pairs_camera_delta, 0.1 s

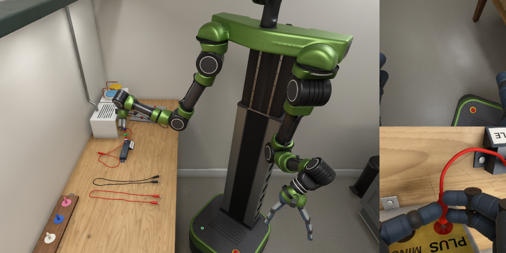R -406 17 1535, -9 90 42, 7 42 -90, 1, tips 0 -9 126, 12 8 130, -12 9 131. L 353 365 901, -13 99 6, -89 -14 44, 126, tips 0 75 145, 12 -74 147, -12 -74 147. Base. Camera 961, 3 -82 -58

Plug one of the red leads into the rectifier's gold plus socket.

R: position x=-5 y=+0 z=+0 rotation rx=+0.0 ry=+0.0 rz=+0.1 grip=-1 thumb thumb_x=+0 thumb_y=+21 thumb_z=-17 index index_x=+0 index_y=-18 index_z=-13 middle middle_x=+0 middle_y=-21 middle_z=-15 | L: position x=+0 y=+0 z=+0 | base forward=+0 left=+0 turn_left=+0.0
